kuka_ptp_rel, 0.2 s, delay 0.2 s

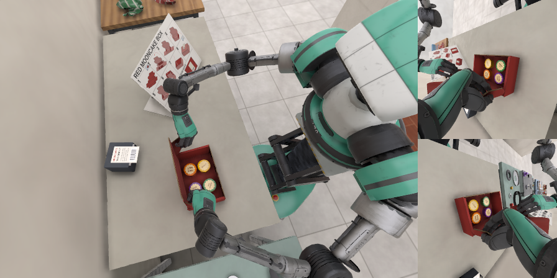R joints 68 35 -44 86 83 -90 -92, 573 -130 957, 48 2 -88, -50 83 -25, 0, tips 17 40 123, 21 55 124, 5 57 124, -12 60 121, -27 58 109. L joints 65 36 -40 89 82 -91 -93, 568 138 957, 49 -4 -87, 50 83 25, 1, tips 17 -41 122, 21 -56 124, 4 -58 124, -12 -60 121, -27 -58 109. Torso joints 232. Base. Camera 518 201 1639, -7 -40 -91, -97 23 -3

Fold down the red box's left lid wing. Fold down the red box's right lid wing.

R: PTP_REL {A1 -3.36, A2 1.54, A3 1.40, A4 4.69, A5 -2.35, A6 4.98, A7 7.52}
R: GRIP(0.3)
R: SET_thumb({thumb_x -0.2, thumb_y 1.0, thumb_z -0.3})
L: PTP_REL {A1 -3.21, A2 1.22, A3 1.39, A4 4.20, A5 -2.19, A6 4.56, A7 7.29}
L: GRIP(0.0)
L: SET_middle({middle_x 0.0, middle_y 1.0, middle_z 0.0})
L: SET_ring({ring_x 0.0, ring_y 1.3, ring_z 0.0})
